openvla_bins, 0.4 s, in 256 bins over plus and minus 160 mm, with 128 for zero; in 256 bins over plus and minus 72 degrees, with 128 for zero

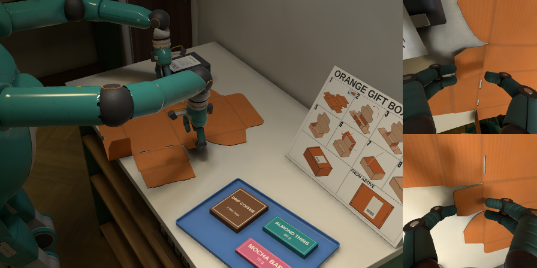R -20 14 1495, -6 67 74, -31 -72 62, 46, tips 0 -31 131, 12 32 130, -12 32 130. L -120 -162 1731, 8 89 44, 31 40 -86, 46, tips 0 33 130, 12 -29 131, -12 -29 131. Base. Camera 947, -1 -80 -60

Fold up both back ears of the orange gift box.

124 140 149 133 126 128 97 128 126 127 128 128 128 128 128 128 132 152 134 123 128 126 96 128 128 128 128 126 128 128 126 128 128 128 128
